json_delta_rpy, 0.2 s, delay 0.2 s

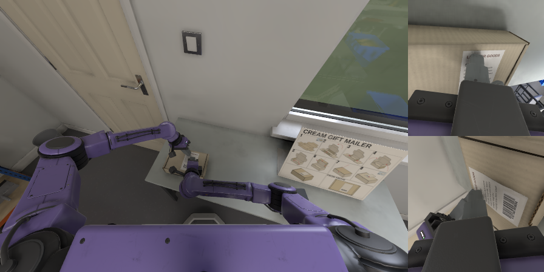R 433 61 105, 82 5 -57, -57 13 -81, 0. L 481 88 84, -9 -39 -92, -22 -89 40, 0. Base. Head 0 55. Camera 120 0 770, 57 0 -82, 0 -100 0

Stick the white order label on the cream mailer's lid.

{"right": {"position": {"x": -16.7, "y": 4.1, "z": -1.8}, "rotation": {"roll": 0.0, "pitch": 0.2, "yaw": 0.1}}}
